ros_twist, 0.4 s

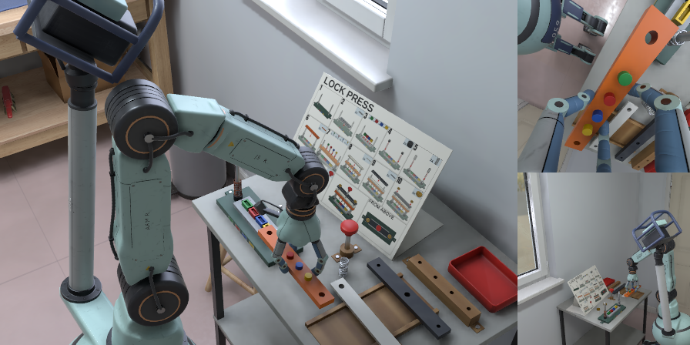R 259 -73 927, -5 1 -100, 100 -9 -5, 60, tips 0 -24 150, 40 23 148, -39 23 149. Base. Camera -353 -783 1990, 45 61 -65, 81 -59 0

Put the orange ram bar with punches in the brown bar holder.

twist: {linear: {x: -0.002, y: -0.215, z: -0.087}, angular: {x: 0.00, y: 0.00, z: 0.00}}
gripper: {position: 0.046}
thumb: {thumb_x: 0.000, thumb_y: 0.000, thumb_z: 0.000}
index: {index_x: 0.000, index_y: 0.000, index_z: 0.000}
middle: {middle_x: 0.000, middle_y: 0.000, middle_z: 0.000}
cmd_vel: {linear: {x: 0.000, y: 0.000}, angular: {z: 0.000}}
